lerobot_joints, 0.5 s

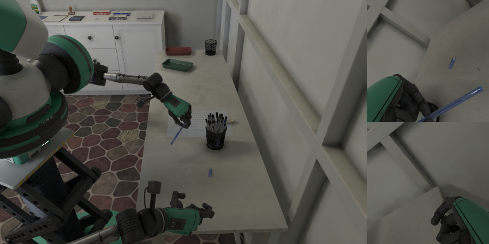R joints 51 39 -53 94 75 -32 63, 584 -6 897, -6 91 -40, 98 -2 -20, 32, tips 16 15 108, 16 80 109, 6 44 74, -9 40 66, -21 39 59. L joints -25 49 27 132 48 -54 -9, 427 357 854, 25 17 -95, -90 41 -16, 0, tips 18 -37 106, 19 -54 108, 7 -45 63, -10 -43 55, -22 -42 50. Torso joints 226. Camera 724 -475 1522, -27 76 -59, 94 33 -1
{"right_j1.pos": 50.7, "right_j2.pos": 39.0, "right_j3.pos": -53.0, "right_j4.pos": 93.6, "right_j5.pos": 74.9, "right_j6.pos": -32.1, "right_j7.pos": 62.7, "right_grip.pos": 33, "right_thumb_x.pos": 15.7, "right_thumb_y.pos": 14.7, "right_thumb_z.pos": 108.3, "right_index_x.pos": 15.8, "right_index_y.pos": 79.7, "right_index_z.pos": 109.1, "right_middle_x.pos": 6.4, "right_middle_y.pos": 43.6, "right_middle_z.pos": 74.0, "right_ring_x.pos": -9.5, "right_ring_y.pos": 40.4, "right_ring_z.pos": 65.7, "right_little_x.pos": -21.1, "right_little_y.pos": 38.9, "right_little_z.pos": 59.3, "left_j1.pos": -25.4, "left_j2.pos": 49.3, "left_j3.pos": 26.6, "left_j4.pos": 131.8, "left_j5.pos": 47.9, "left_j6.pos": -53.9, "left_j7.pos": -9.4, "left_grip.pos": 0, "left_thumb_x.pos": 18.2, "left_thumb_y.pos": -36.6, "left_thumb_z.pos": 106.1, "left_index_x.pos": 18.8, "left_index_y.pos": -53.6, "left_index_z.pos": 108.1, "left_middle_x.pos": 6.5, "left_middle_y.pos": -44.6, "left_middle_z.pos": 62.9, "left_ring_x.pos": -9.9, "left_ring_y.pos": -43.4, "left_ring_z.pos": 55.5, "left_little_x.pos": -21.8, "left_little_y.pos": -41.8, "left_little_z.pos": 50.4, "t1.pos": 226.0}

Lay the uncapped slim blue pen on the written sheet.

{"right_j1.pos": 50.8, "right_j2.pos": 38.9, "right_j3.pos": -53.0, "right_j4.pos": 93.5, "right_j5.pos": 74.8, "right_j6.pos": -32.1, "right_j7.pos": 62.7, "right_grip.pos": 34, "right_thumb_x.pos": 15.6, "right_thumb_y.pos": 14.7, "right_thumb_z.pos": 108.2, "right_index_x.pos": 15.7, "right_index_y.pos": 79.8, "right_index_z.pos": 109.2, "right_middle_x.pos": 6.4, "right_middle_y.pos": 44.0, "right_middle_z.pos": 74.2, "right_ring_x.pos": -9.5, "right_ring_y.pos": 40.6, "right_ring_z.pos": 65.8, "right_little_x.pos": -20.8, "right_little_y.pos": 38.9, "right_little_z.pos": 59.3, "left_j1.pos": -24.9, "left_j2.pos": 51.1, "left_j3.pos": 36.0, "left_j4.pos": 107.8, "left_j5.pos": 73.1, "left_j6.pos": -58.4, "left_j7.pos": -20.8, "left_grip.pos": 1, "left_thumb_x.pos": 18.7, "left_thumb_y.pos": -44.6, "left_thumb_z.pos": 101.3, "left_index_x.pos": 20.9, "left_index_y.pos": -45.8, "left_index_z.pos": 103.6, "left_middle_x.pos": 6.5, "left_middle_y.pos": -44.6, "left_middle_z.pos": 62.9, "left_ring_x.pos": -10.0, "left_ring_y.pos": -43.7, "left_ring_z.pos": 55.3, "left_little_x.pos": -21.1, "left_little_y.pos": -40.9, "left_little_z.pos": 50.9, "t1.pos": 226.0}
